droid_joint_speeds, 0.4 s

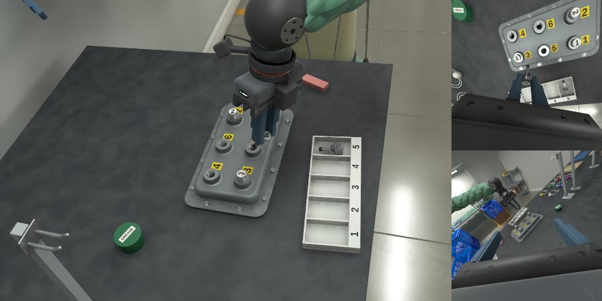R joints 18 24 2 103 -96 71 -34, 814 -271 285, 47 84 -27, 80 -54 -27, 110. L joints 68 31 -78 73 -108 73 -74, 958 168 140, 15 -13 -98, -89 40 -19, 19. Torso joints 835. Camera 1469 387 718, -58 -34 -74, -35 92 -15

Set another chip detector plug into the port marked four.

[0.00, 0.00, 0.00, 0.00, 0.00, 0.00, 0.00, 0.00, 0.15, -0.27, -0.27, -0.11, -0.39, 0.10, -0.10, 1.00, 0.000]
